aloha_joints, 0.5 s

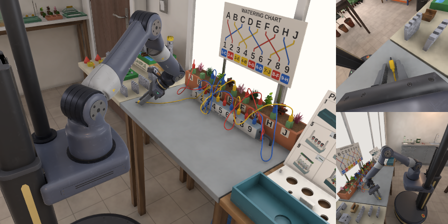R joints -23 66 69 37 78 37, 422 296 836, -60 39 -69, 55 84 -1, 26. Torso joints 518. Base. Camera -159 -787 1532, 48 70 -53, 83 -55 1
[-0.397, 1.151, 1.200, 0.654, 1.369, 0.648, 0.23, 0.518, 0.000, 0.000, 0.000]

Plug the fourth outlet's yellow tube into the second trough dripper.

[-0.395, 1.152, 1.203, 0.657, 1.367, 0.648, 0.00, 0.518, 0.000, 0.000, 0.000]
